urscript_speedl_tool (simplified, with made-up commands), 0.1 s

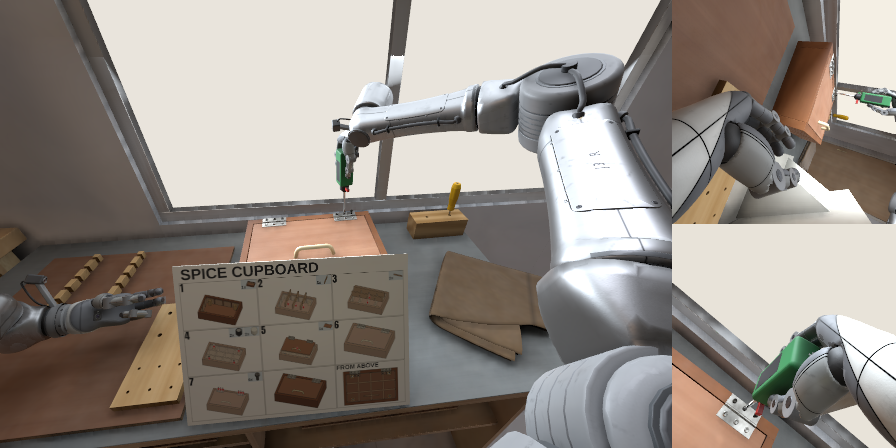R 28 327 743, -5 100 0, -28 -2 96, 36, tips 15 27 133, 26 78 135, 7 80 135, -11 46 60. L -402 457 373, 94 -33 -5, -28 -70 -66, 24, tips 15 -30 134, 26 -70 135, 6 -70 136, -11 -44 71. Base. Head -26 35. Camera 592, 0 58 82, 100 0 0

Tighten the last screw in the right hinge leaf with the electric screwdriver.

right: speedl(in_tool([0.000, 0.000, -0.012, 0.04, 0.01, -0.37]), a=5)
right: rq_move(203)
right: set_thumb([0.000, 0.000, 0.000])
right: set_index([0.000, 0.000, 0.000])
right: set_middle([0.000, 0.000, 0.000])
right: set_ring([0.000, 0.000, 0.000])
left: speedl(in_tool([0.000, 0.000, 0.000, 0.00, 0.00, 0.00]), a=5)
left: rq_move(196)
left: set_thumb([0.000, 0.000, 0.000])
left: set_index([0.000, 0.000, 0.000])
left: set_middle([0.000, 0.000, 0.000])
left: set_ring([0.000, 0.000, 0.000])
set_base([0.000, 0.000, 0.00])
set_head([0.00, 0.00])
